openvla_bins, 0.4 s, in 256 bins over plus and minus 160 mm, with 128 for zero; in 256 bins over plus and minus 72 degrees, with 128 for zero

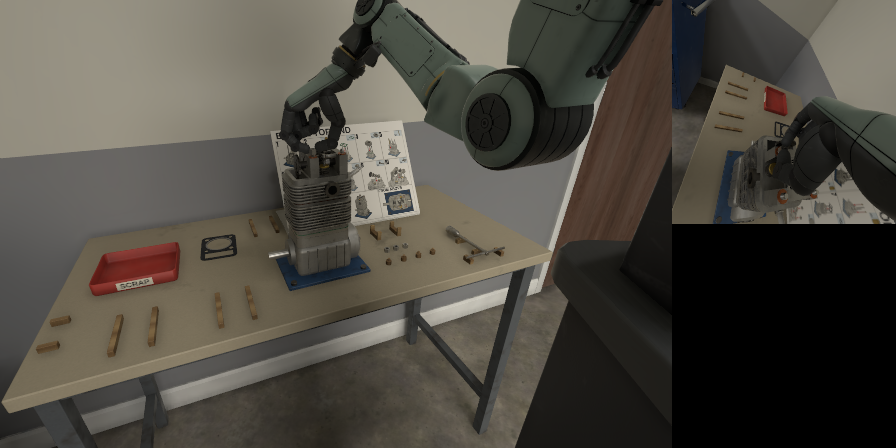R -46 -140 676, 2 89 45, -100 -2 9, 0, tips 22 42 128, 25 69 131, 8 54 76, -14 51 68. Base. Camera 1218, -1 -90 -45

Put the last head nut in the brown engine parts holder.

128 121 124 128 123 125 0 128 128 128 128 128 128 128 128 128 128 128 128 128 128 128
